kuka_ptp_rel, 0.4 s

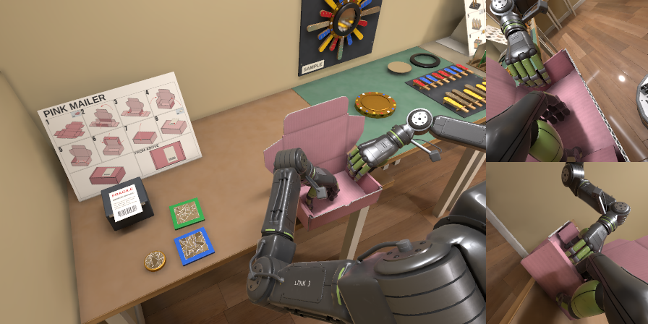R joints 34 39 -45 88 100 -58 -85, 467 -109 32, 23 32 -92, -13 95 30, 6, tips 19 38 124, 22 59 126, 4 58 127, -13 57 123, -28 59 110. L joints 35 20 -42 89 63 -79 -47, 448 43 18, 0 3 -100, -6 100 3, 55, tips 15 -14 124, 21 -85 125, 4 -81 125, -12 -83 121, -28 -85 109. Torso joints 427. Base. Camera -31 450 786, 67 -25 -70, -42 -91 -8

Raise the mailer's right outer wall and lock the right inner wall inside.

R: PTP_REL {A1 2.24, A2 -1.25, A3 -2.12, A4 0.74, A5 -11.57, A6 6.61, A7 2.00}
R: GRIP(0.0)
R: SET_thumb({thumb_x -1.5, thumb_y -2.3, thumb_z 1.9})
R: SET_index({index_x 0.4, index_y 0.8, index_z 0.9})
R: SET_middle({middle_x 0.7, middle_y 0.9, middle_z 0.5})
L: PTP_REL {A1 4.53, A2 -3.38, A3 0.17, A4 -9.51, A5 0.56, A6 0.88, A7 -3.34}
L: GRIP(54.6)
